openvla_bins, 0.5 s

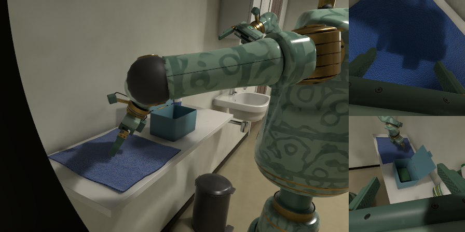R 230 -286 1004, -79 53 -30, -61 -65 44, 110. L -184 89 807, -53 81 27, 0 -32 95, 110. Camera 393, 6 -95 -32

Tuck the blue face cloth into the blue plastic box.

128 128 128 128 128 128 255 126 146 134 128 128 128 255
